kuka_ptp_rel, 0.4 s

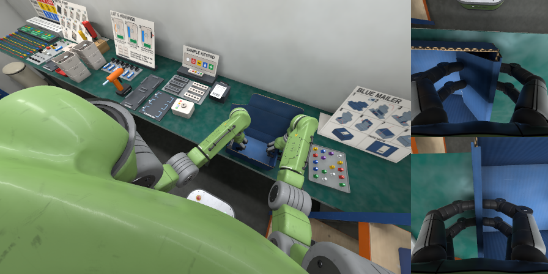R joints -2 1 51 48 125 142 36, 498 -183 41, -18 0 -98, -1 100 0, 4, tips 18 -10 129, 18 10 130, -18 10 130, -18 -10 130. L joints -21 -19 63 58 45 -123 -25, 458 47 43, 4 -5 -100, -2 100 -5, 48, tips 18 31 131, 18 -33 131, -18 -31 130, -18 31 130. Torso joints 732. Base. Camera 88 30 759, 42 22 -88, 46 -89 0

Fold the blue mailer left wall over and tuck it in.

R: GRIP(0.0)
L: PTP_REL {A1 -0.01, A2 0.19, A3 -0.09, A4 -0.25, A5 -0.04, A6 -0.09, A7 0.06}
L: GRIP(39.0)
L: SET_thumb({thumb_x 0.0, thumb_y -2.4, thumb_z -0.6})
L: SET_index({index_x 0.0, index_y 6.5, index_z -2.3})
L: SET_middle({middle_x 0.0, middle_y 6.3, middle_z -1.1})
L: SET_ring({ring_x 0.0, ring_y -5.9, ring_z -1.0})
